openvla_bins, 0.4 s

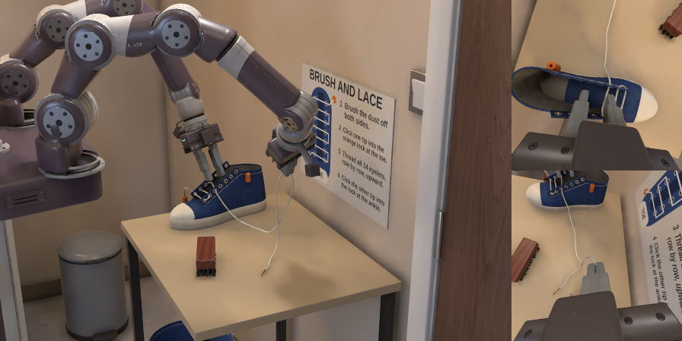R 68 -6 1608, -6 49 87, 80 -50 33, 0. L -107 9 1884, 34 94 8, -82 33 -47, 26. Base. Camera 782, -1 -94 -35

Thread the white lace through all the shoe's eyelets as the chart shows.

128 128 128 128 128 128 0 128 128 128 128 128 128 71 128 128 128
